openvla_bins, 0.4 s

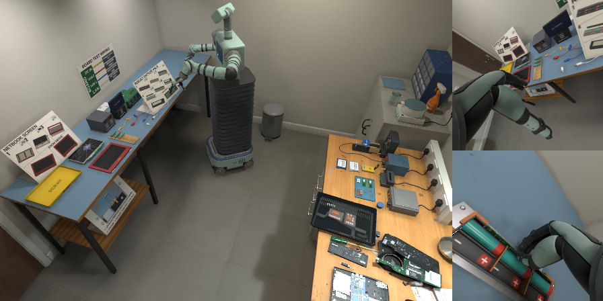R -380 -878 2890, 18 71 68, -91 -15 39, 6, tips 13 30 104, 20 48 105, 5 50 105. L -341 -420 1973, 2 72 70, 96 -22 20, 81, tips 13 10 103, 18 -89 104, 3 -89 105. Base. Camera 1413, -2 -72 -70

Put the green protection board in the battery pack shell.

128 126 126 128 128 128 39 128 126 128 128 128 128 128 128 128 128 128 128 128 128 128 255 128 128 128 128 128 128 128 128 128 128 128 128
